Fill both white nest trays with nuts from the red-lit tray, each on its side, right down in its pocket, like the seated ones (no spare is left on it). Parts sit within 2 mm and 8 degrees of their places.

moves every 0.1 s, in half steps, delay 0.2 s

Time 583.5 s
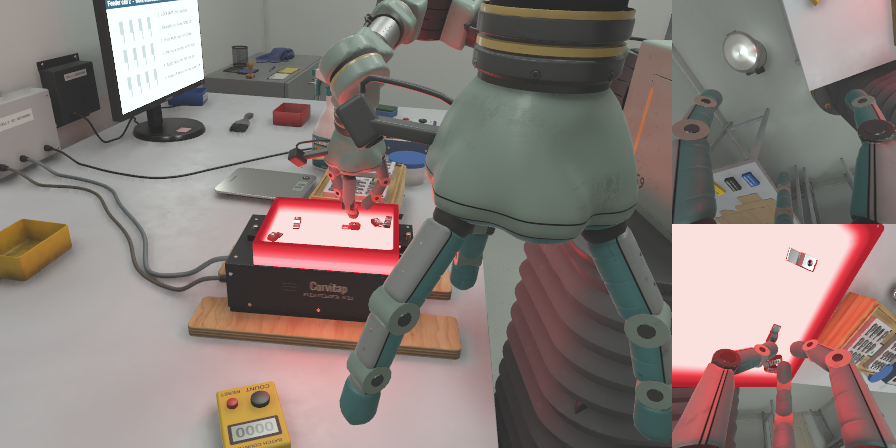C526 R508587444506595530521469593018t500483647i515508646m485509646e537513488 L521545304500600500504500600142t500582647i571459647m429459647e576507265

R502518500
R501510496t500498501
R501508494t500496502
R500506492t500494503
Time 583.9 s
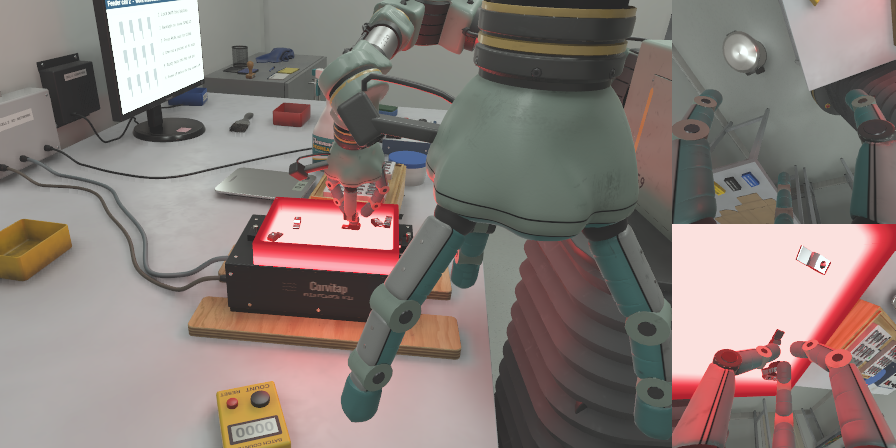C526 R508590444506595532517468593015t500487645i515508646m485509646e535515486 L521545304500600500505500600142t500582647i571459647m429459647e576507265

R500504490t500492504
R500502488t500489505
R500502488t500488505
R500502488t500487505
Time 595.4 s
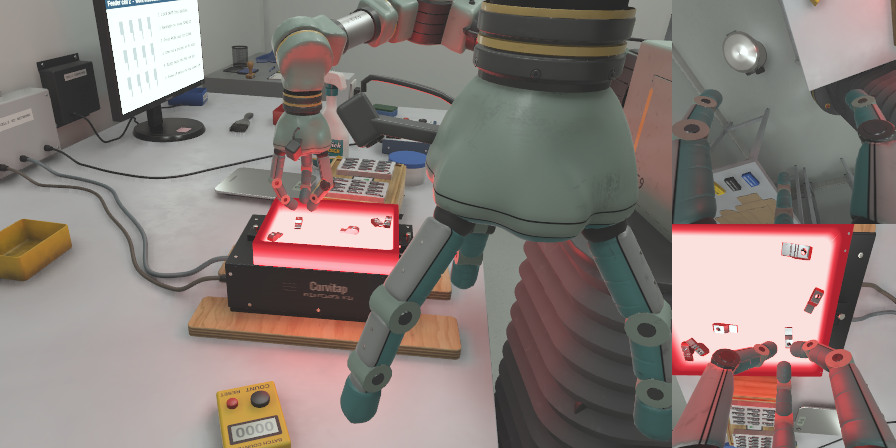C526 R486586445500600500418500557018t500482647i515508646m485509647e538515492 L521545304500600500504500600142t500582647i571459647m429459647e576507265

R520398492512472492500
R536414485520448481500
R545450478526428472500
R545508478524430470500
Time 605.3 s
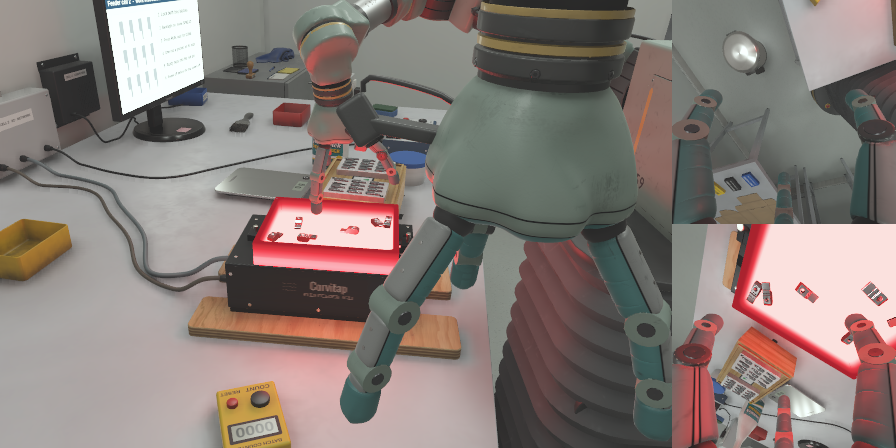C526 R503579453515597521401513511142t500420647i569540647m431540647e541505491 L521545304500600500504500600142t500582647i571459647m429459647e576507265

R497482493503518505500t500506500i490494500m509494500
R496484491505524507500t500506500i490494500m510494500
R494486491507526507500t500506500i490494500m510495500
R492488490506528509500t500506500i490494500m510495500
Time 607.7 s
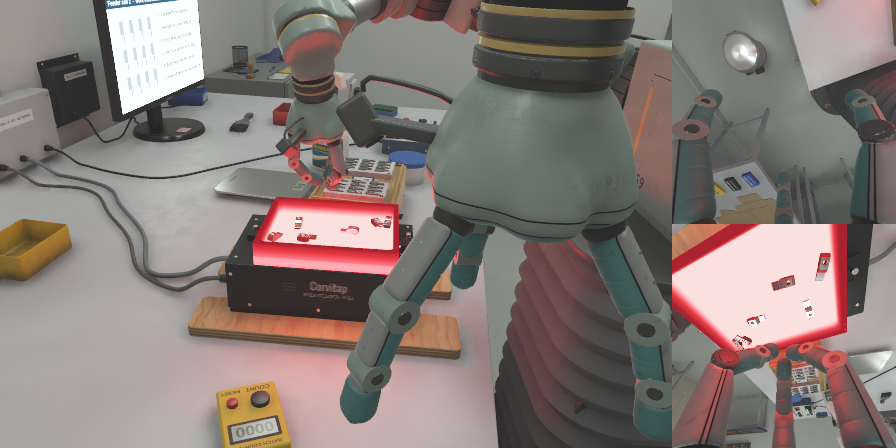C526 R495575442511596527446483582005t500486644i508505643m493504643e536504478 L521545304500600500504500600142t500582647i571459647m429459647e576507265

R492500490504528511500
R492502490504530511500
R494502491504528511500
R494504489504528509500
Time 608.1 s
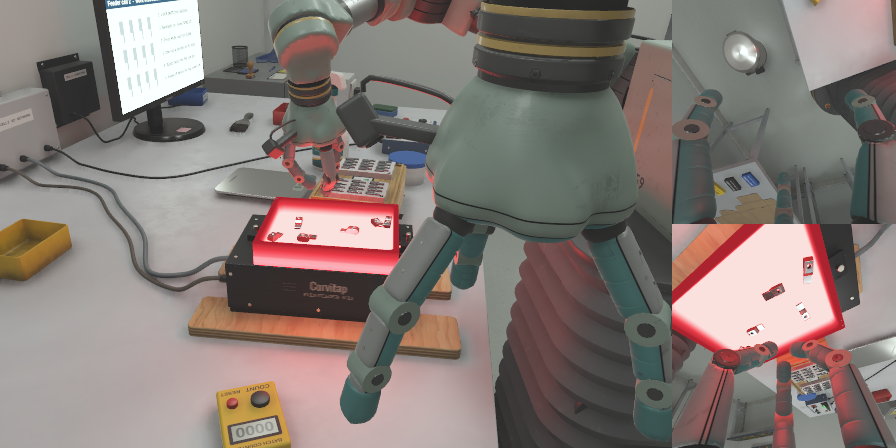C526 R493575440510596528461478589018t500483647i515508646m486508646e535504475 L521545304500600500504500600142t500582647i571459647m429459647e576507265

R494504489504528511500
R494504489504528511500
R494504489506528511500
R494504489506528511500
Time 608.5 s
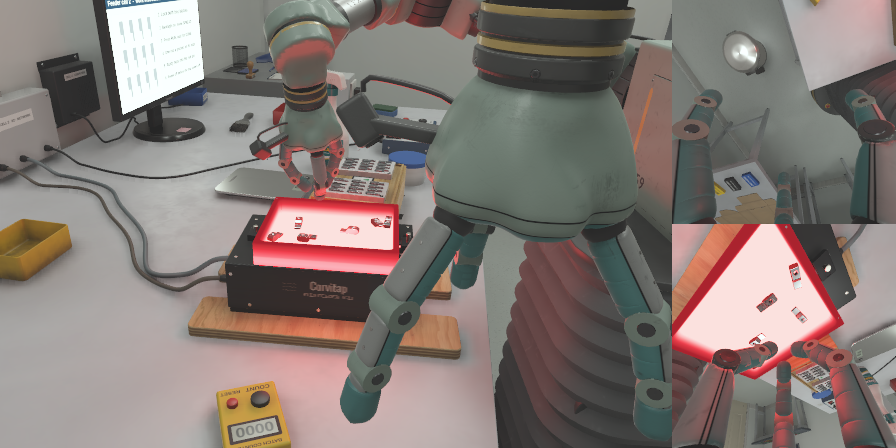C526 R492576438509595529477474594018t500483647i515509646m485508646e534505472 L521545304500600500504500600142t500582647i571459647m429459647e576507265

R494506489504528511500
R494508491504528511500
R494510491504528511500
R492514490504528511500
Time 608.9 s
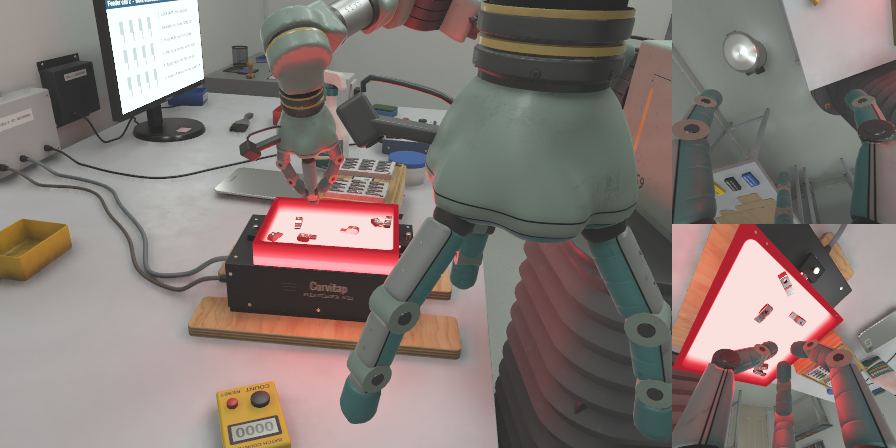C526 R490577436508595530494470595018t500483647i515509646m485508646e533507470 L521545304500600500504500600142t500582647i571459647m429459647e576507265

R492516488504528511500
R494518491502524509500
R495520493502520509500
R499518496501514506500
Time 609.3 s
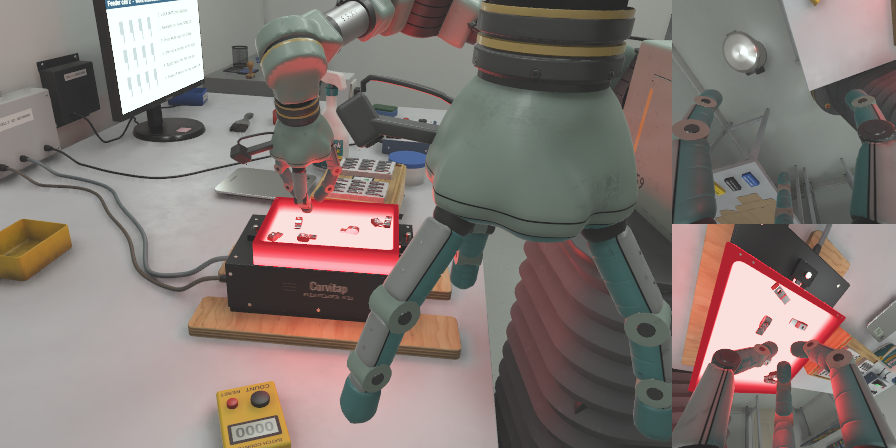C526 R489580434507595531511468594018t500483647i515509646m485508646e532509467 L521545304500600500504500600142t500582647i571459647m429459647e576507265

R500516498501510504500
hold
R502506500
hold
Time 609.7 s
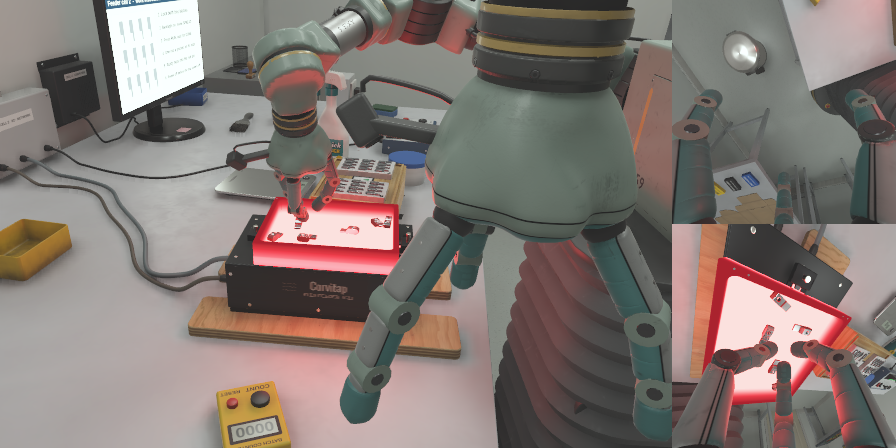C526 R488583433507595532519468593018t500483647i515509646m485508646e531511466 L521545304500600500504500600142t500582647i571459647m429459647e576507265

R504500503
hold
hold
hold
hold
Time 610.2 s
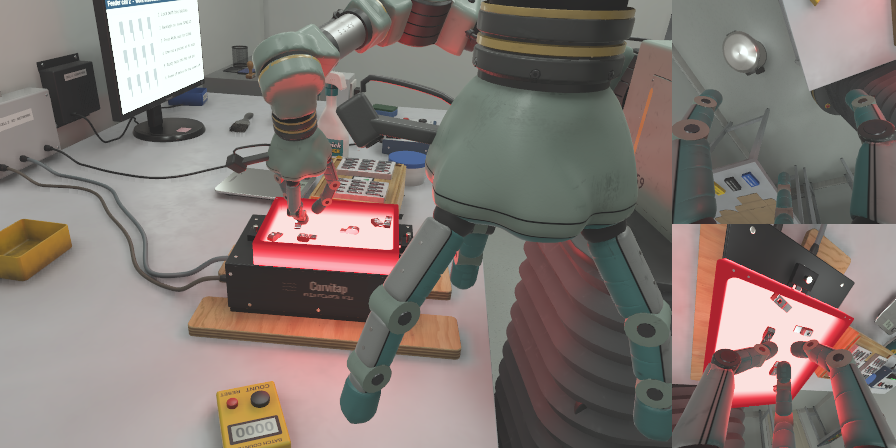C526 R488584433507595532520467592018t500483647i515509646m485508646e530512466 L521545304500600500505500600142t500582647i571459647m429459647e576507265

R504518501
R504536501
R504544501
R502534500
R502520498
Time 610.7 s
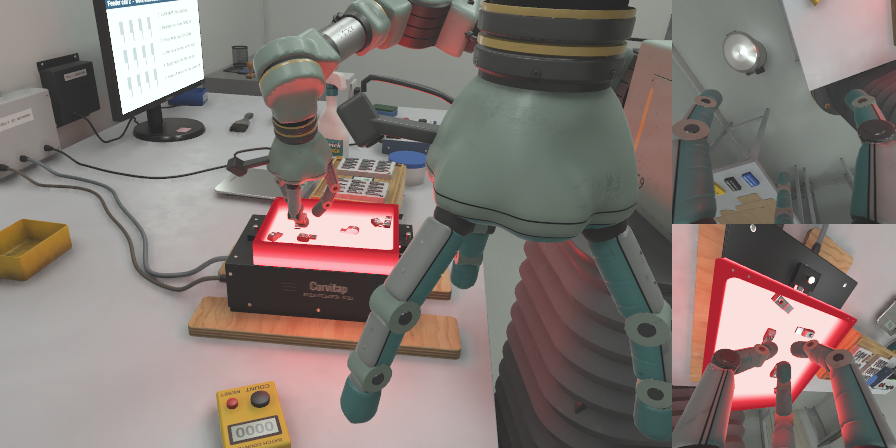C526 R488586433507595532520467592018t500483647i515509646m485508646e530513466 L521545304500600500504500600142t500582647i571459647m429459647e576507265

R503508494
R501506494
R502504492t500495502
R500504490t500493503
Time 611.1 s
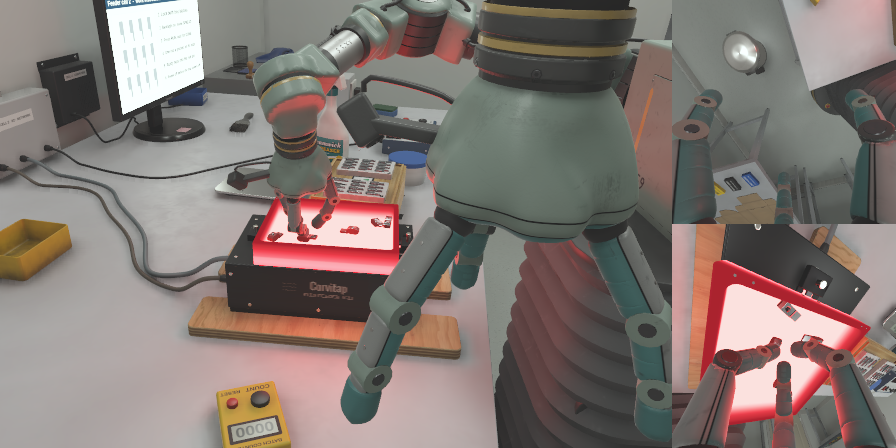C526 R488590432507595532520468592015t500487645i515509646m485508646e529516465 L521545304500600500504500600142t500582647i571459647m429459647e576507265

R500502488t500491503
R500502488t500490504
R500502490t500490504
R500494490t500500501
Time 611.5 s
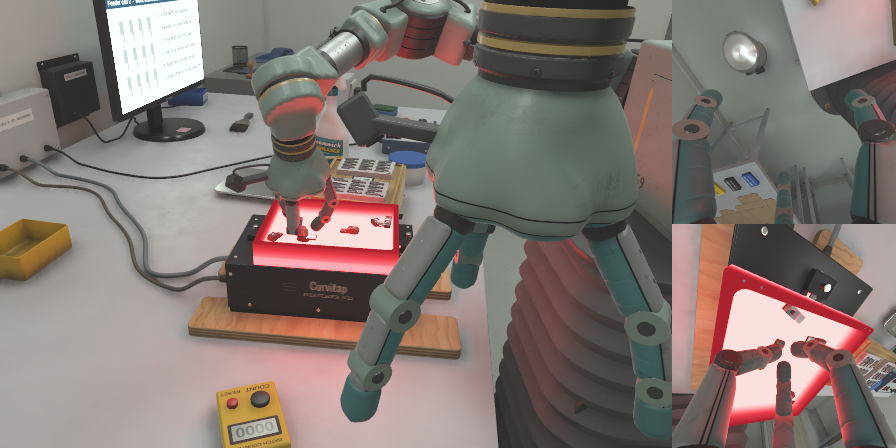C526 R488590431507595532520468592015t500487644i515509646m485508646e529517463 L521545304500600500505500600142t500582647i571459647m429459647e576507265

R502488490t500503499
R502476490t500504498
R501468494500502502500
R501464496499514506500
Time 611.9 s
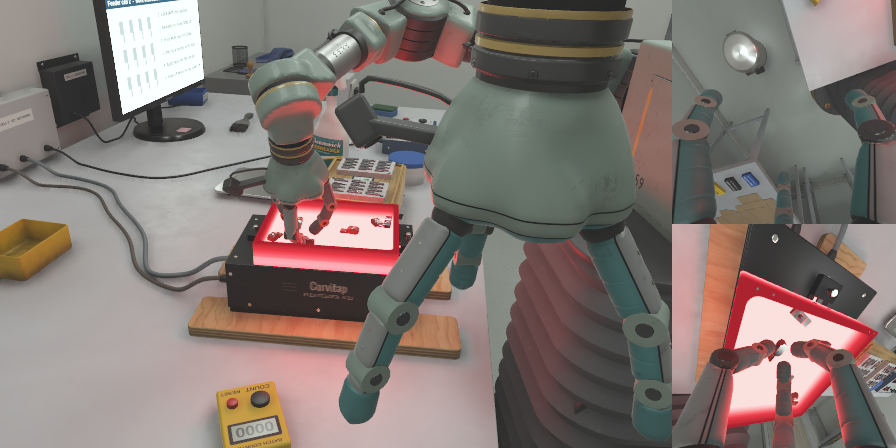C526 R487591429507595532520467592020t500480648i515509646m485508646e529517461 L521545304500600500505500600142t500582647i571459647m429459647e576507265

R502466500500532512500
R504472503499556518500e500504510
R503478505497576524500e499508516
R503484505496594530500e498514520
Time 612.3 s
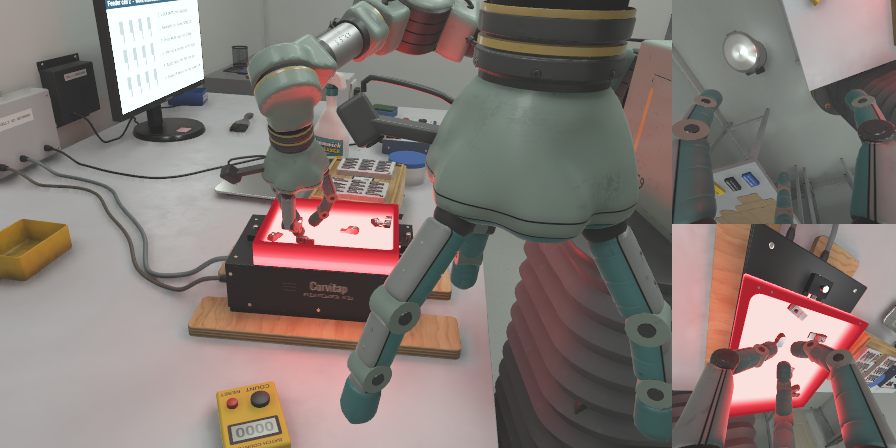C526 R487586427506595531527468591018t500483646i515509646m485508646e529514461 L521545304500600500504500600142t500582647i571459647m429459647e576507265

R503486505498606532500e500512520
R504490503498612532500e500520522
R503490505496614532500e498520522
R501492504496616532500
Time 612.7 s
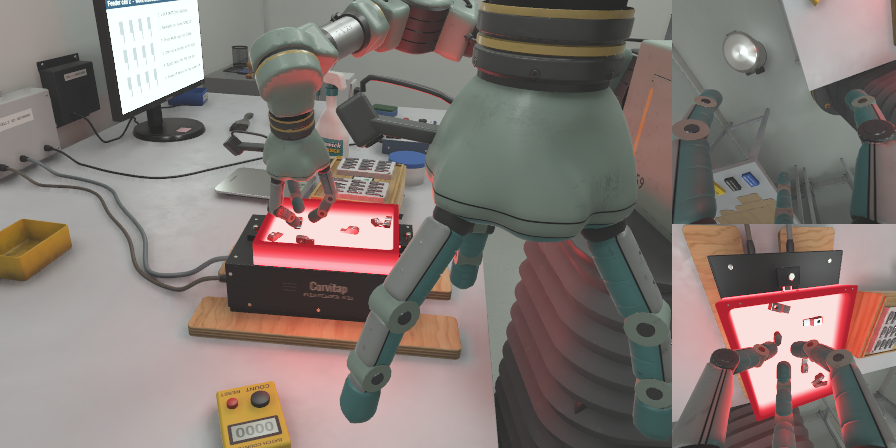C526 R487583428506596527570477568018t500483646i515509646m485508646e530515465 L521545304500600500505500600142t500582647i571459647m429459647e576507265

R503494505494616529500
R503496505495616527500
R503496505495616526500
R503498505495618524500
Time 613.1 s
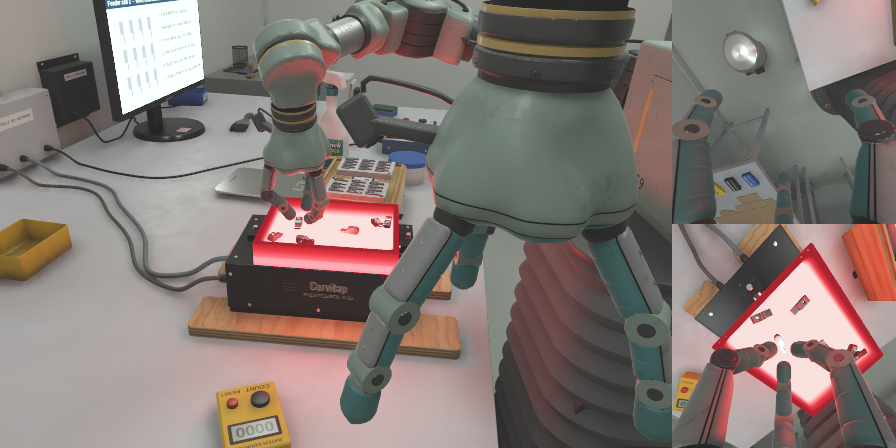C526 R487582428505598522599493511018t500483646i515509646m485508646e530518469 L521545304500600500504500600142t500582647i571459647m429459647e576507265

R504500503494618521500
R504500503494618519500
R503500505492618519500
R501500504493618517500
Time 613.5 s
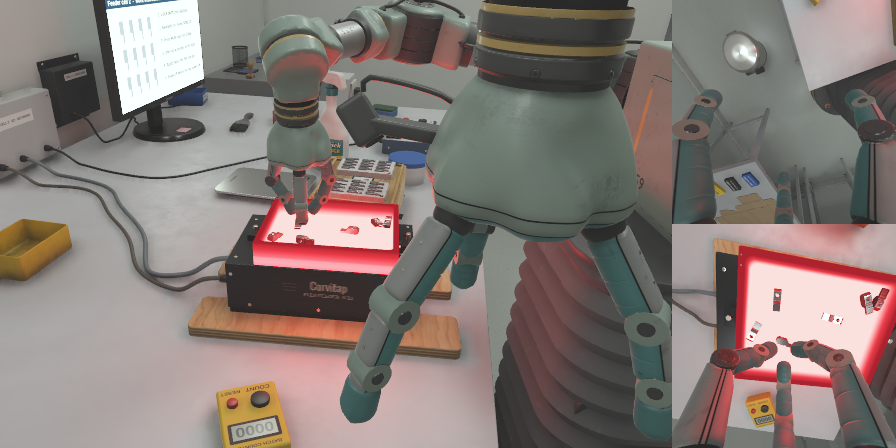C526 R487582428503599516585506448018t500483646i515509646m485508646e530522473 L521545304500600500505500600142t500582647i571459647m429459647e576507265

R503500505493618515500e500542518
R503502505493620513500
R504502503491620513500
R501504504492620511500
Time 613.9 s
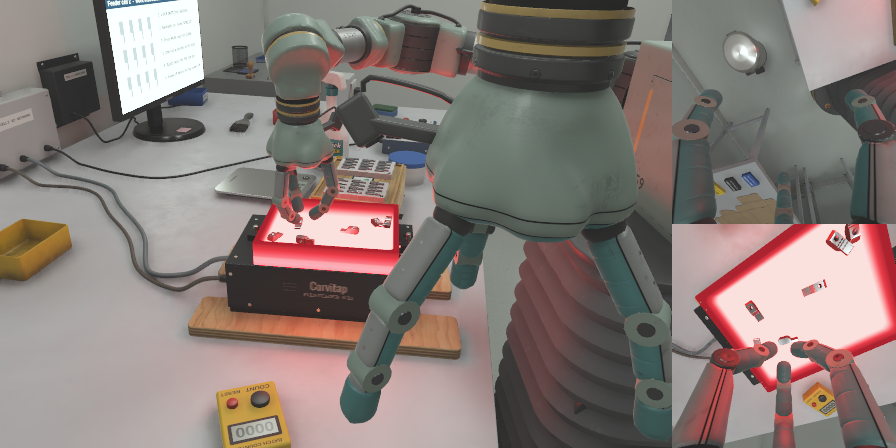C526 R487582428502599510535509407018t500483646i515509646m485508646e530527477 L521545304500600500504500600142t500582647i571459647m429459647e576507265

R503504505492616509500
R503506505493608507500
R504506503493594505500
R502508502493576505500
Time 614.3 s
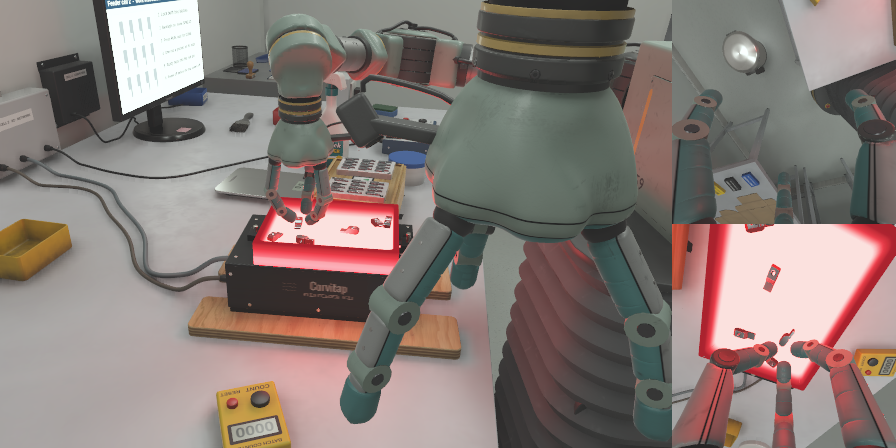C526 R487583428501600505469505405018t500483646i515509646m485508646e530534480 L521545304500600500504500600142t500582647i571459647m429459647e576507265

R502508502495558503500
R502506502496538501500
R504504503498524500500
R504502503
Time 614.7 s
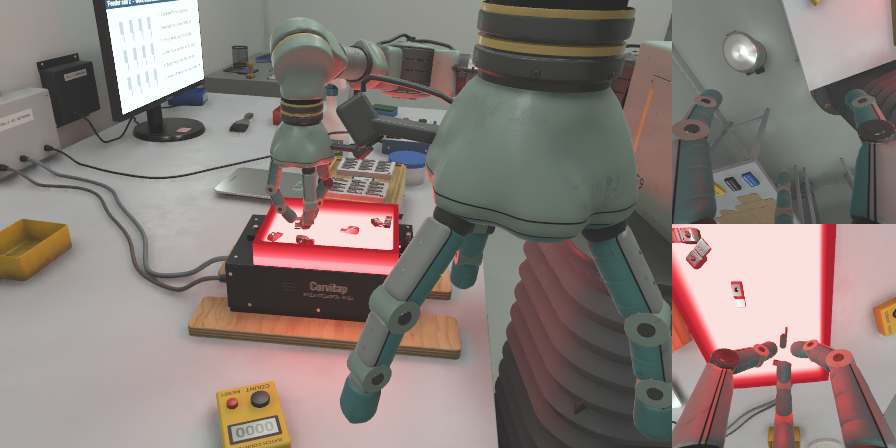C526 R487585428500600501429501430018t500483646i515509646m485508646e531539482 L521545304500600500504500600142t500582647i571459647m429459647e576507265

hold
hold
hold
R502510502500494500500
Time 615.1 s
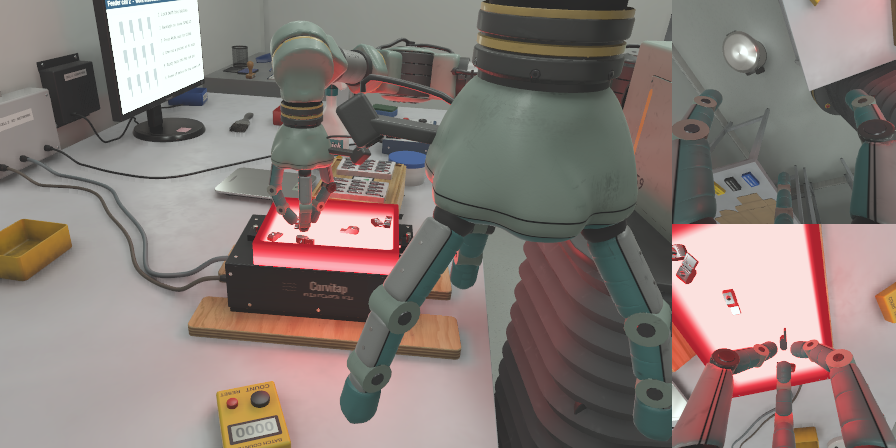C526 R487586428500600500422500437018t500483646i515509646m485508646e531540482 L521545304500600500504500600142t500582647i571459647m429459647e576507265

R499522504500490500500
R501528504
R501524504
R502516502
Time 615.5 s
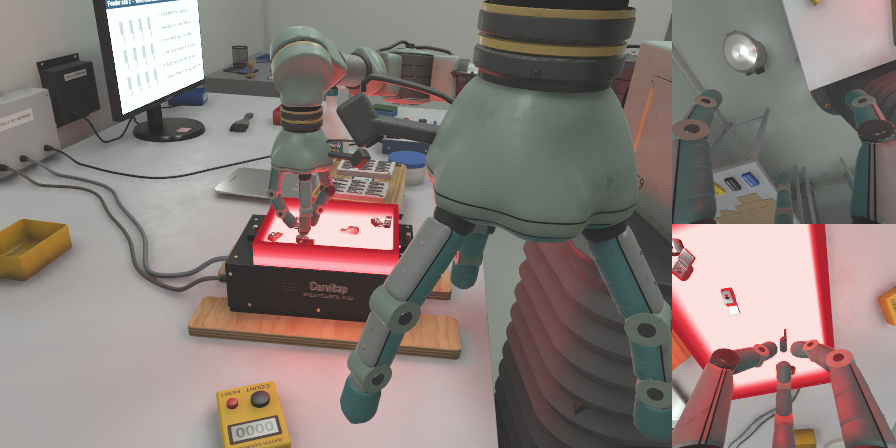C526 R487588429500600500424500435018t500483646i515509646m485508646e531541482 L521545304500600500504500600142t500582647i571459647m429459647e576507265

R502510500500498502500t500503500i497498500m503498500
Rt500504500i496498500m504498500
Ri496498500m504498500
Rt500504500i496498500m504498500
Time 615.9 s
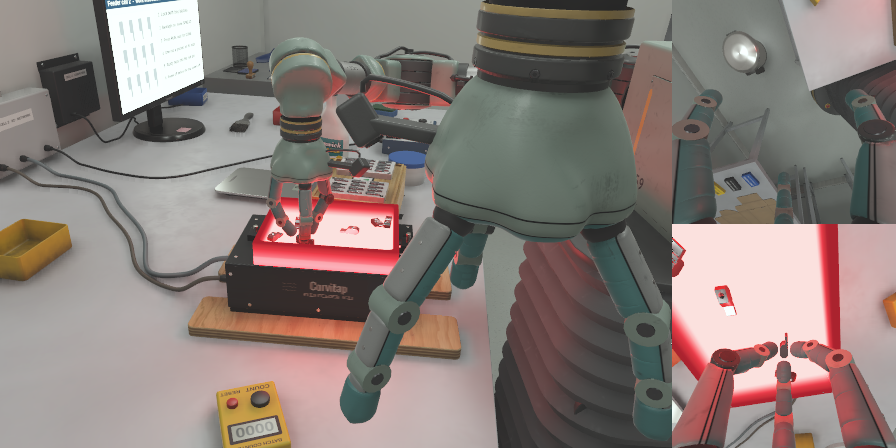C526 R487591429500600500425500434016t500484646i514508646m486508647e531544482 L521545304500600500504500600142t500582647i571459647m429459647e576507265

Rt500504500i496498500m504498500
Rt500504500i496497500m504498500
Rt500504500i496497500m505497500
Rt500504501i496497500m500500499
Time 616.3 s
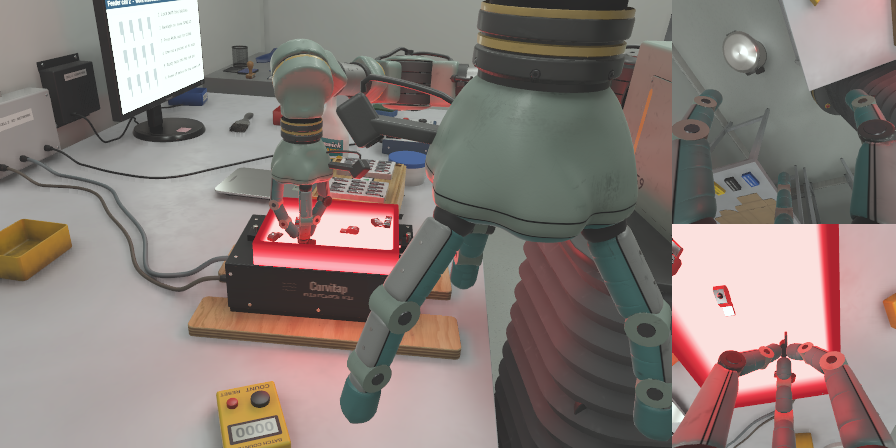C526 R487591429500600500425500434006t500489646i509506647m491505647e531544482 L521545304500600500504500600142t500582647i571459647m429459647e576507265

Rt500504500i500500499m500500499
Ri498499499m502499499
Rt500504497i493496496m507496497
R502500502t500507495i488492493m512493494
Rt500510494i484490490m515491491
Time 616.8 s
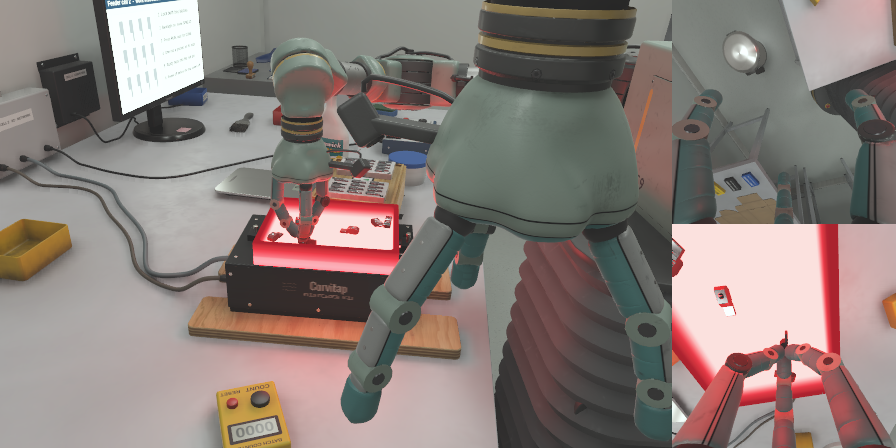C526 R487591429500600500425500434002t500493647i508505647m492505646e531544482 L521545304500600500504500600142t500582647i571459647m429459647e576507265

hold
hold
hold
hold
hold
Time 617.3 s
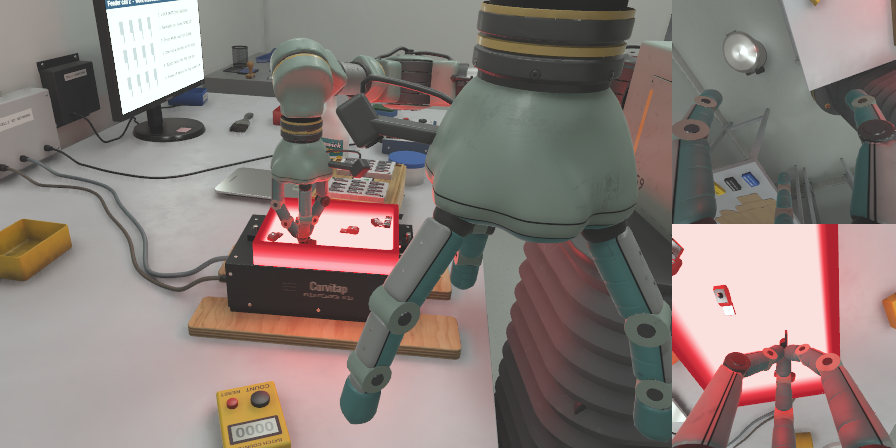C526 R487591429500600500425500434000t500492646i507505647m494503646e531544482 L521545304500600500504500600142t500582647i571459647m429459647e576507265

R504498503
R504492503
R504484503
R502470502t500507496i489493493m510495494
R502460500
R502460500
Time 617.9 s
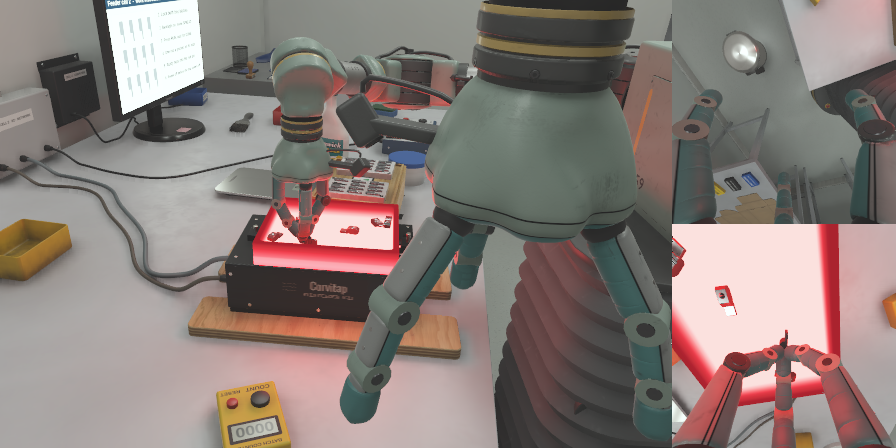C526 R487590429500600500425500434000t500492646i507505647m494503646e531543482 L521545304500600500505500600142t500582647i571459647m429459647e576507265

R504468501
R504478503
R502484502
hold
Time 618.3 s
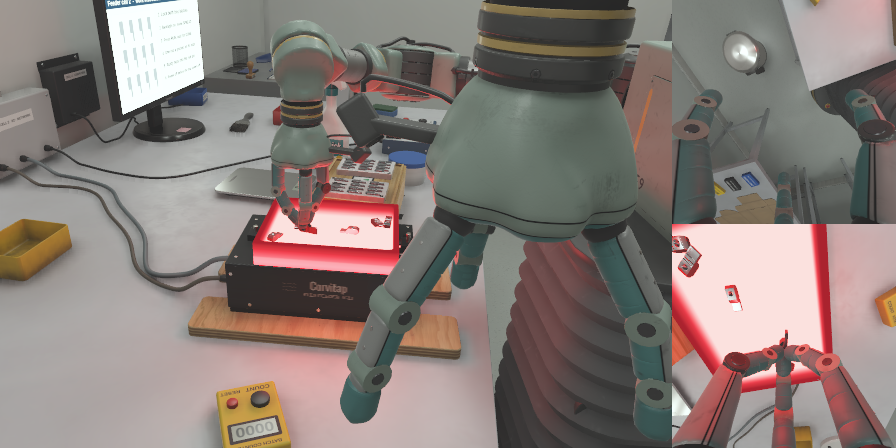C526 R487585429500600500425500434000t500492646i507505647m494503646e531539482 L521545304500600500505500600142t500582647i571459647m429459647e576507265

hold
hold
R506480513
R506466530
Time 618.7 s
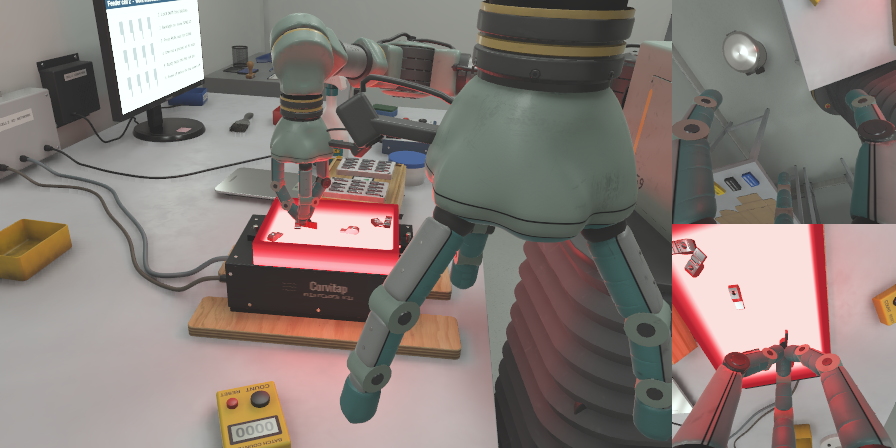C526 R487583429500600500425500434000t500492646i507505647m494503646e531538482 L521545304500600500504500600142t500582647i571459647m429459647e576507265

R512456563500498500500
R516456593498496500500
R521466622498494500500
R522476639498494500500
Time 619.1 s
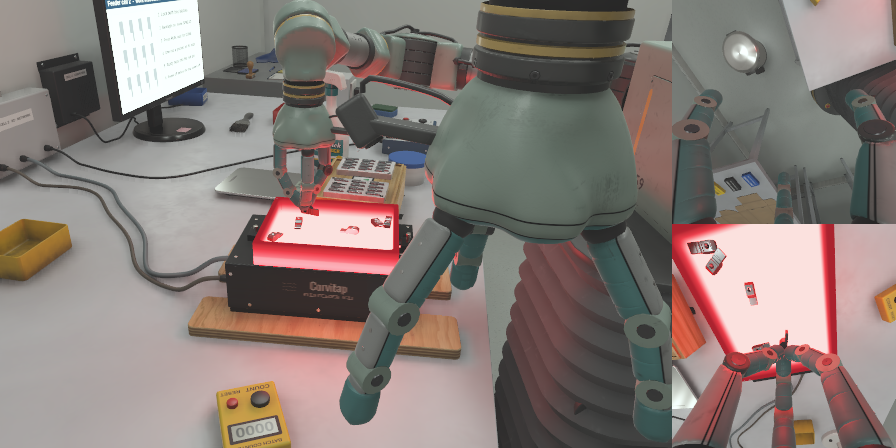C526 R488579434500600500426500433000t500492646i507505647m494503646e532535485 L521545304500600500504500600142t500582647i571459647m429459647e576507265

R524486647500492500500
R524496649e563502596
R524504649500492500500
R524512649
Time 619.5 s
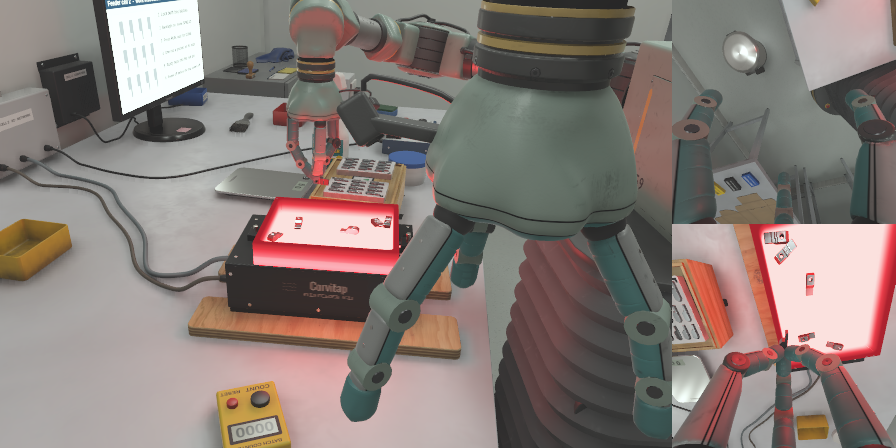C526 R491575456500600499428499430000t500492646i506505647m494503646e540532501 L521545305500600500505500600142t500582647i571459647m429459647e576507265

R524520649500492500500
R524528647
R524538645500494500500
R522548637500494500500
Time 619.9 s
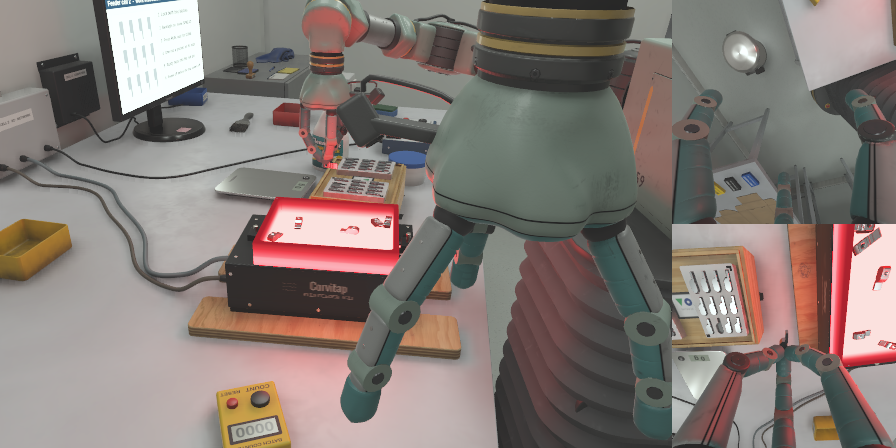C526 R495577480500600499431499428000t500492646i506505647m494503646e552533516 L521545304500600500504500600142t500582647i571459647m429459647e576507265

R520558618500494500500t500508496i489492493m511494494
R516566595
R512562563502496500500
R509554538i490493493m509495494
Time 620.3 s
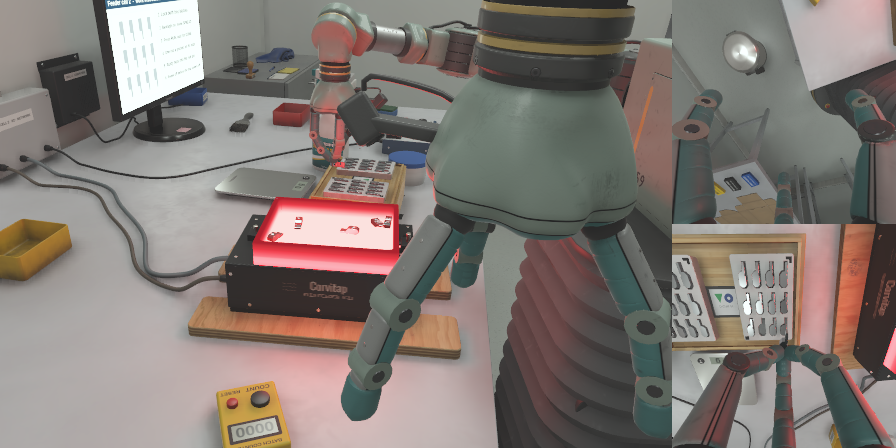C526 R498586502500600499433499425000t500492646i506505647m494503646e563537526 L521545305500600500504500600142t500582647i571459647m429459647e576507265

R505538517
R502524509
hold
hold
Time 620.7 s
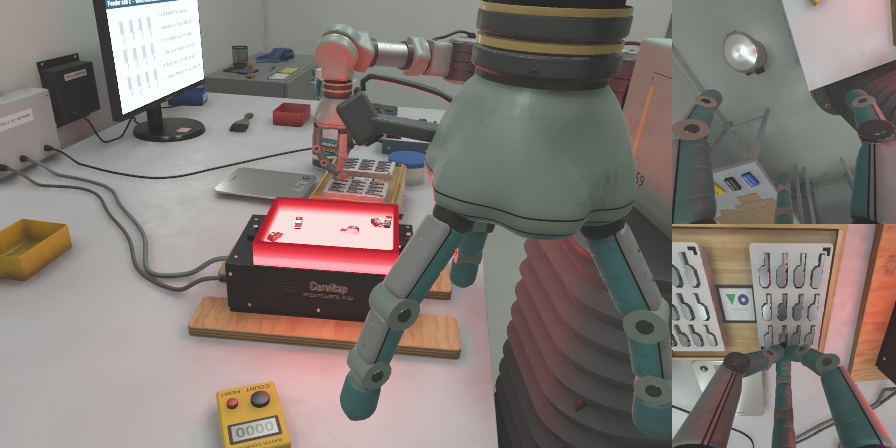C526 R499595508500600499435499424000t500492647i507505647m494503646e567541528 L521545305500600500504500600142t500582647i571459647m429459647e576507265

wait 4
R503498496
hold
hold
hold
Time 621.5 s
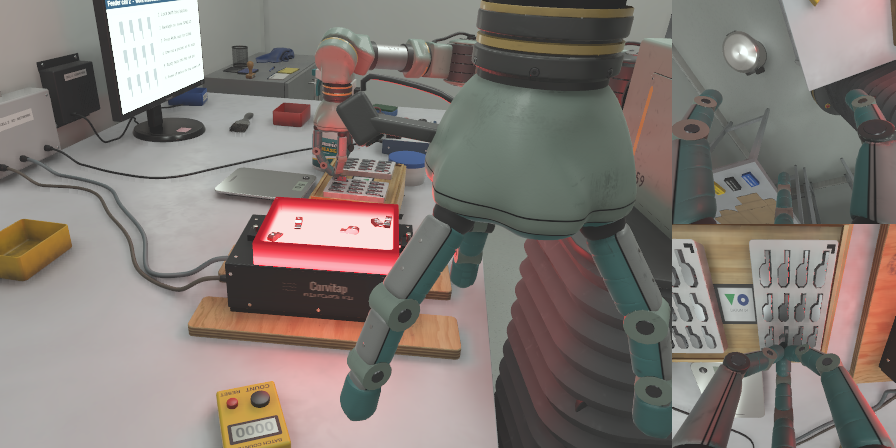C526 R499596509500600499434499424000t500492647i507505647m494503646e567542528 L521545305500600500505500600142t500582647i571459647m429459647e576507265

hold
R504500499
R504504499
R502506498
R502508498
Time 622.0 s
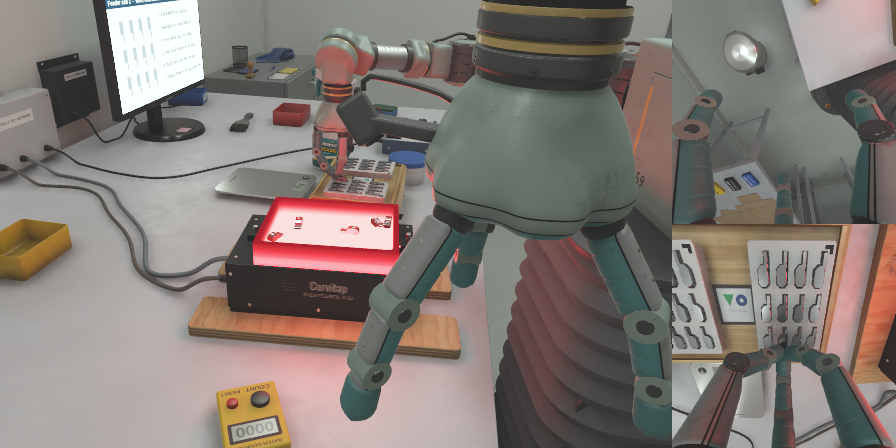C526 R499596508500600499434499424000t500492647i507505647m494503646e567542528 L521545305500600500504500600142t500582647i571459647m429459647e576507265

R502508498
R502508500
R502506500
R502506500
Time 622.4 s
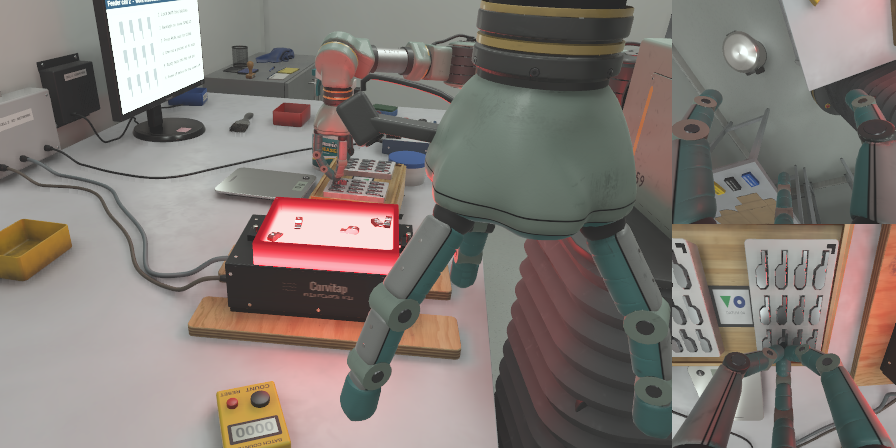C526 R499598508500600499434499425000t500492647i507505647m494503646e567543528 L521545305500600500504500600142t500582647i571459647m429459647e576507265

Rt500510495i488492492m512494493
Rt500511494i487491491m513494492
Ri486491491
hold
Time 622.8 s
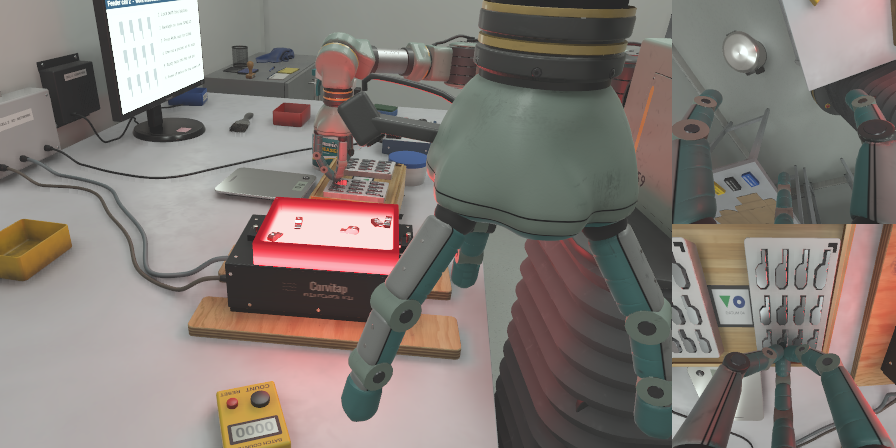C526 R499598508499600499434499425000t500491647i506505646m494502646e567543528 L521545305500600500504500600142t500582647i571459647m429459647e576507265

Rm514494492
hold
R502500500
R502494500
R502490500
R502484498
R502482498t500508496i490493494m509496494
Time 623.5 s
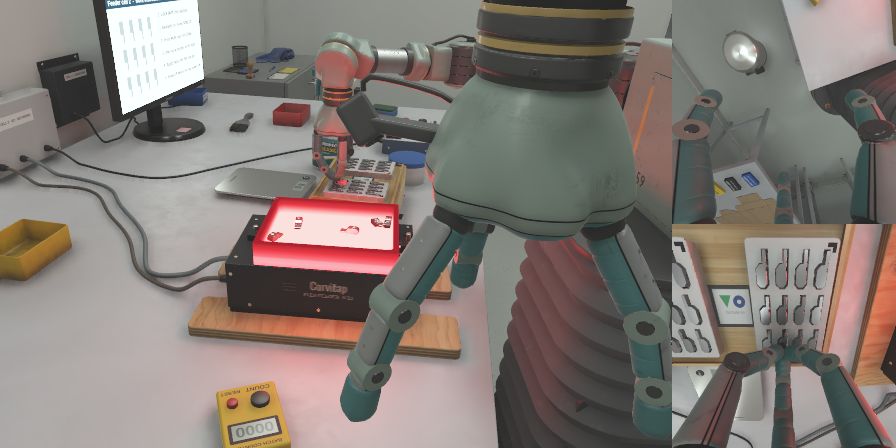C526 R499598508500600499434499424000t500491647i506505647m494502646e567543528 L521545305500600500504500600142t500582647i571459647m429459647e576507265

hold
hold
hold
R502496500
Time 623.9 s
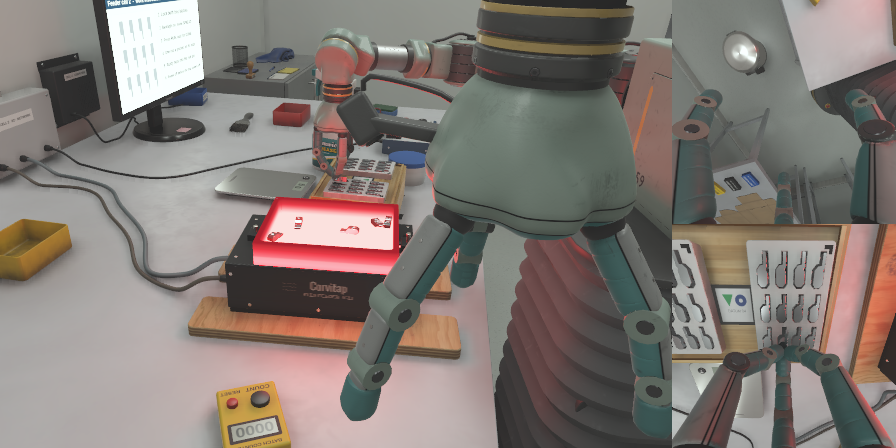C526 R499596508500600499435499424000t500491647i506505647m494502646e567542528 L521545305500600500504500600142t500582647i571459647m429459647e576507265

hold
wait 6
R504502501502500500500
R504506501504498501500
R504508501
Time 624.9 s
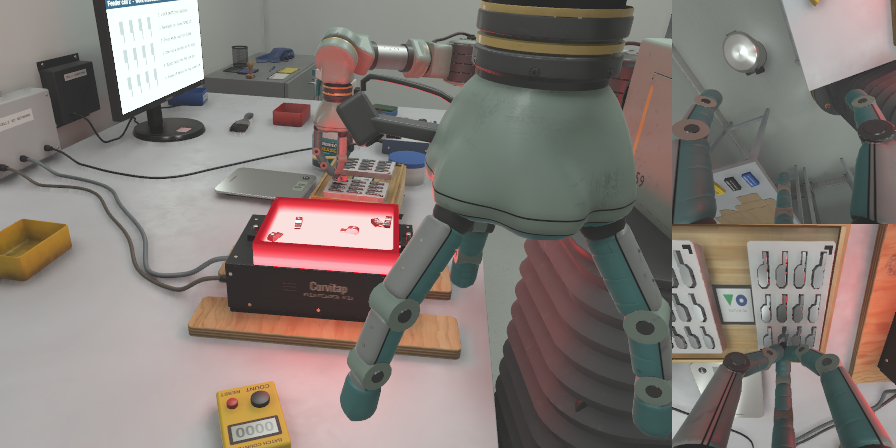C526 R499596508500600499434499424000t500491647i506505647m494502646e567542528 L521545305500600500504500600142t500582647i571459647m429459647e576507265

R502508500
R502508500
R500508500
R500506500
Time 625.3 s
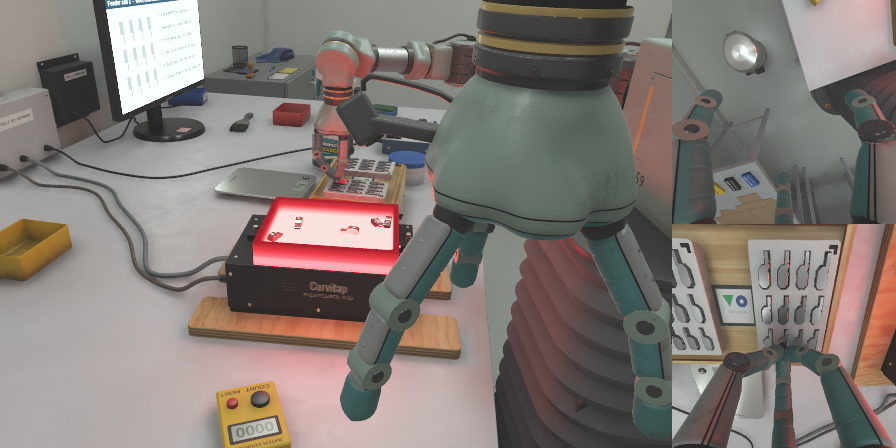C526 R499597508500600501435501424000t500491647i506505647m494502646e567543528 L521545305500600500504500600142t500582647i571459647m429459647e576507265

R502504500
R502502498
Rm510495495
Rt500509495i489492492m511495493
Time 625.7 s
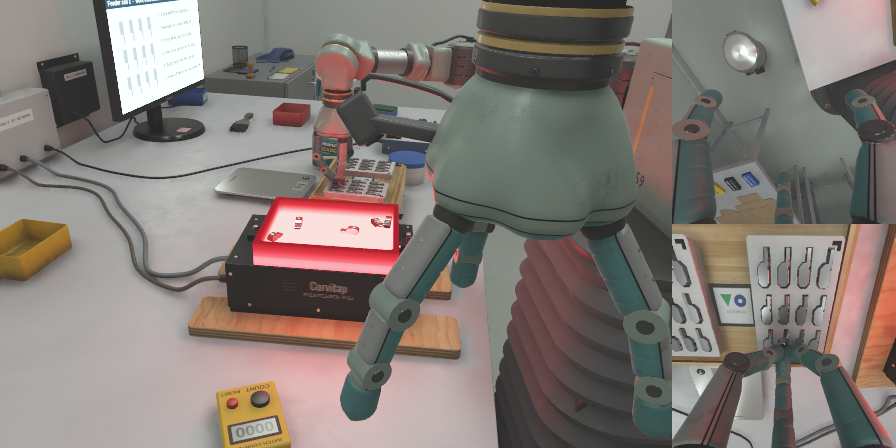C526 R499598508499600501435500424000t500491647i506505647m494502646e567543528 L521545305500600500504500600142t500582647i571459647m429459647e576507265

Rt500510494i487491491m513494492
Rt500511494
hold
R502496500m513494492
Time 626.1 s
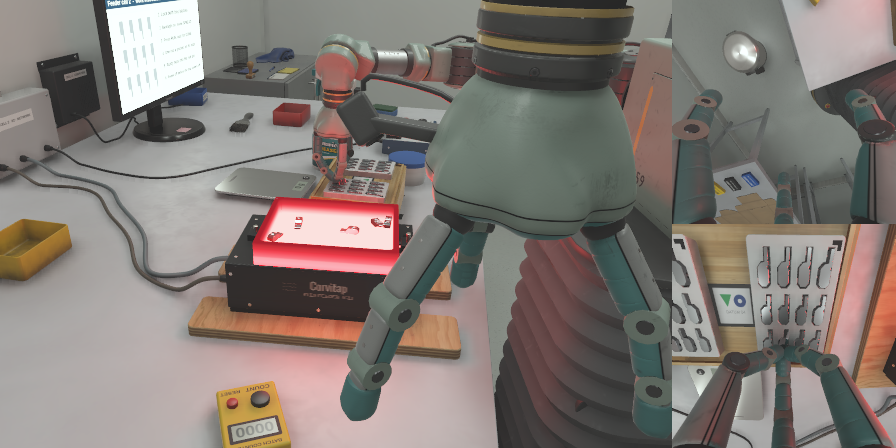C526 R499598508499600501435501424000t500491646i506505647m494502646e567543528 L521545305500600500504500600142t500582647i571459647m429459647e576507265

R502490500
R502484500
R502480500
R502482500
